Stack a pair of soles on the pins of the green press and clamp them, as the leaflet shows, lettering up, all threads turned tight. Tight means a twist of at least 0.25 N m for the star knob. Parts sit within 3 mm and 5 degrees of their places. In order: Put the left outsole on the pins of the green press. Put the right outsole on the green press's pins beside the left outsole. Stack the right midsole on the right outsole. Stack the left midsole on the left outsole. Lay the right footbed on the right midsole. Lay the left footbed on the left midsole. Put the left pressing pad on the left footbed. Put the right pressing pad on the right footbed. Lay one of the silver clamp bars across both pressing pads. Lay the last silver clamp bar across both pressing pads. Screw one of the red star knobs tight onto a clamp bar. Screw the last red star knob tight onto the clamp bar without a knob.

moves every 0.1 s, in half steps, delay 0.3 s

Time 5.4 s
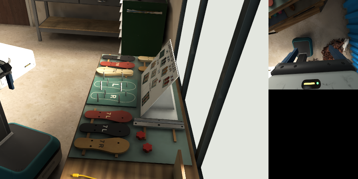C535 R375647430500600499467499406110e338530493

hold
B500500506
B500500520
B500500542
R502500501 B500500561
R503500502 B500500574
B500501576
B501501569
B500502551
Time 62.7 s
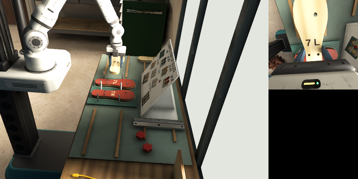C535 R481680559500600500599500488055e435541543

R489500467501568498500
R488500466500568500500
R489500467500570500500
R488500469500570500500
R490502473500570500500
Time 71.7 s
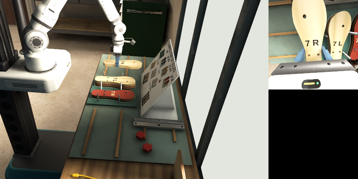C535 R483680564501600500497500400055e436542547

R482500383
R485500382500500500500
R486502383
R488508387
R490518399
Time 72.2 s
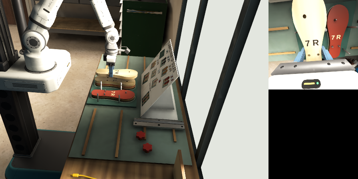C535 R476680534501600500497500400055e433538531

R494536431
R497548463
R501538488
R502518497
hold
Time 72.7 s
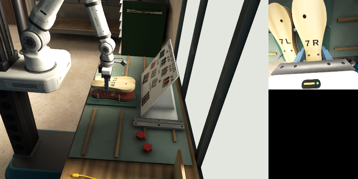C535 R473685511501600500497500400055e436539517

hold
R502504501
R502510501
R500514500
R500514500
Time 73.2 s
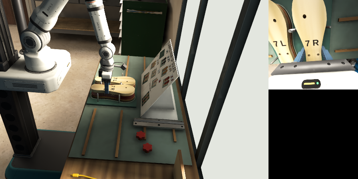C535 R473689510501600500497500400055e440542515

R500516500
R500516500
R500510500
hold
hold
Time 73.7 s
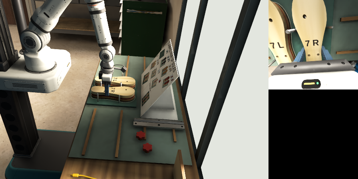C535 R473693510501600500497500400055e444545515

R500502500501500498515
hold
hold
hold
hold
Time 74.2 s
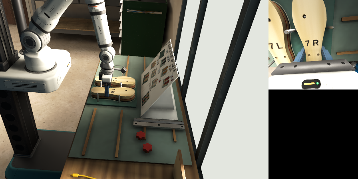C535 R473694510501600500497500400056e445546515

R500498500
R501484498
R502456497
R511438481500500500484
R530438452
